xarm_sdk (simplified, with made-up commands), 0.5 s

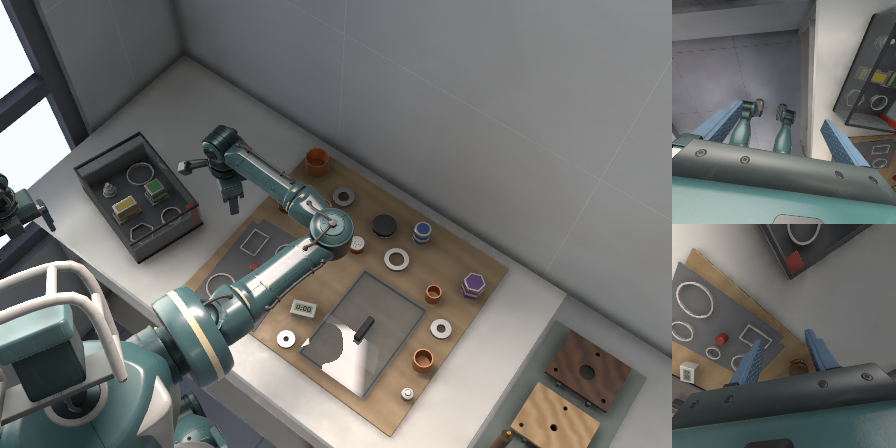R 374 -467 920, 0 0 -100, 96 -27 0, 57. L 463 -42 1028, 0 0 -100, 0 -100 0, 110. Base. Camera -497 -93 2386, 40 -31 -86, -58 -81 3
right.set_servo_cartesian([374.3, -467.4, 919.8, 179.8, -0.2, 74.1])
right.set_gripper_position(438)
left.set_servo_cartesian([463.0, -41.5, 1027.8, 180.0, 0.0, 0.0])
left.set_gripper_position(850)
base.move(0.0, 0.0, 0.0)

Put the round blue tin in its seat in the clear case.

right.set_servo_cartesian([293.1, -564.3, 915.1, 180.0, 0.0, 65.3])
left.set_servo_cartesian([462.9, -41.5, 1027.9, 180.0, 0.0, 0.0])
base.move(0.0, 0.2, 0.0)
